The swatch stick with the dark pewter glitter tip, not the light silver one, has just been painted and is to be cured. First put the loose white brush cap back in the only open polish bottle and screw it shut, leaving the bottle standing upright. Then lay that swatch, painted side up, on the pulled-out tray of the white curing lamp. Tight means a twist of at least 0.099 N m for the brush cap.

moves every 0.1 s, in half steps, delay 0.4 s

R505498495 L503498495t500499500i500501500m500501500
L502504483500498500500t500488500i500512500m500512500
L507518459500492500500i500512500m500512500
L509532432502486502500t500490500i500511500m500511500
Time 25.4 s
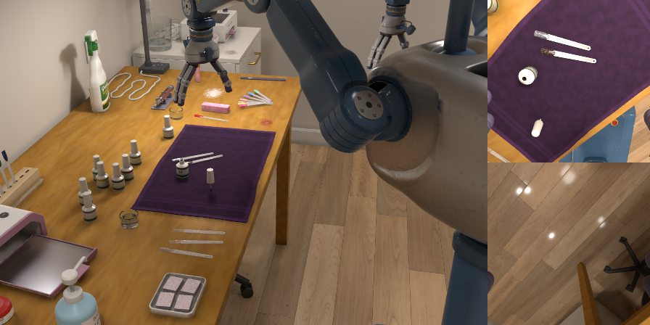C529 R616648681499600500416499445126t500425646i512574647m488574647e645560606 L476641603500600500585500553126t500575645i512426647m488426647e519556533

R506496492 L510542411502482501500t500493500i500511500m500511500
L512548399500478500500t500494500i500511500m500511500
L511552397498474500500t500494500i500511500m500511500
L511554403498472500500t500494500i500511500m500511500
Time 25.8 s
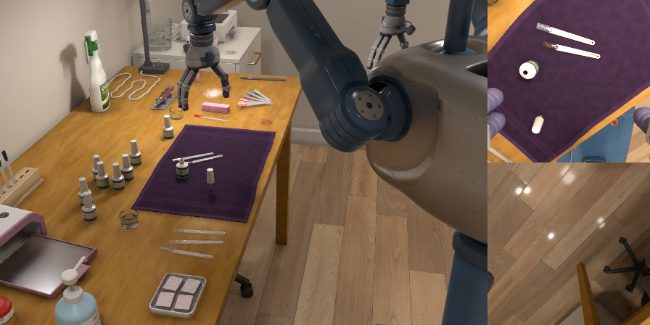C529 R617648682499600500416499446126t500425646i512574647m488574647e645561606 L476644598500600500583500556110t500564646i512437647m488437647e519554532

L510554409500474500500t500493500i500511500m500511500
L508550435500480500500t500492500i500511500m500511500
L504550464498484500500t500491500i500512500m500512500
L501536487498490500500t500491500i500512500m500512500
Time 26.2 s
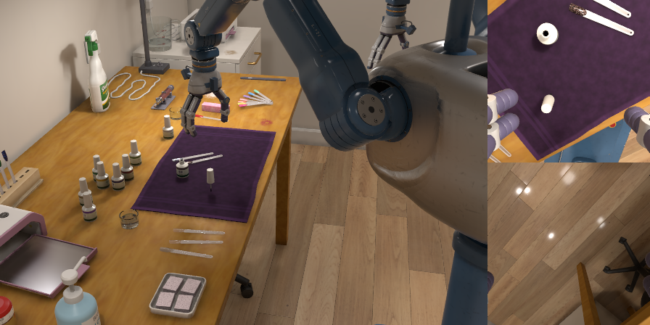C529 R617648682499600500416499446126t500425646i512574647m488574647e645561606 L478656577500600501571500571087t500556646i512452647m488452647e515546518

Lt500491500i500512500m500512500
Lt500492500i500505500m500505500
Lt500489499i500505499m500505499
Lt500488499
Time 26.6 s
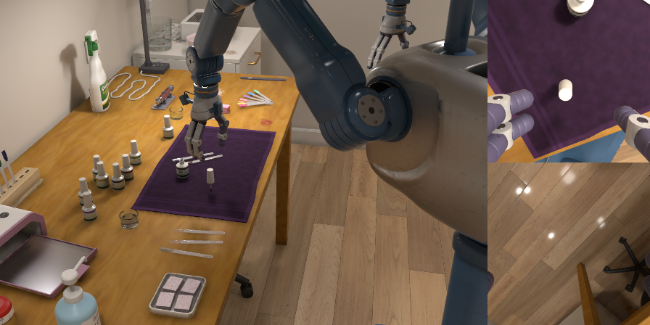C529 R617648682499600500416499446126t500425646i512574647m488574647e645561606 L479666568500600500562499579063t500546646i512465647m488465647e510547515

L501498496t500499500
Lt500492498i500509498m500509498
L501498494t500495500i500501500m500501500
Lt500489498i500505499m500505499
